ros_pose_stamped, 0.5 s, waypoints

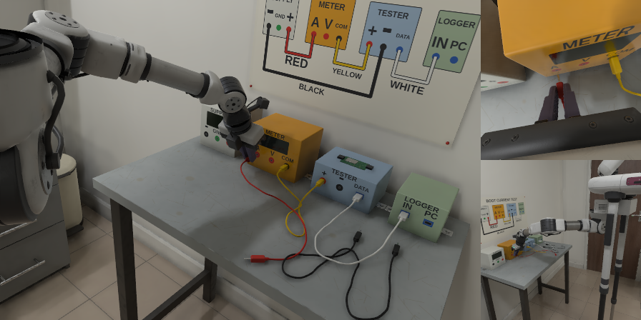R 866 256 53, 49 9 -87, 17 -99 0, 11. Base. Camera 202 -355 500, 64 62 -46, 72 -68 9
pose: {position: {x: 0.8658, y: 0.2564, z: 0.0527}, orientation: {x: -0.963, y: -0.082, z: -0.255, w: 0.023}}
gripper: {position: 0.0107}
base: {forward: 0.0000, left: 0.0000, turn_left: 0.000}

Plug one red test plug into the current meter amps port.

pose: {position: {x: 0.8781, y: 0.2584, z: 0.0527}, orientation: {x: -0.963, y: -0.082, z: -0.255, w: 0.023}}
gripper: {position: 0.0000}
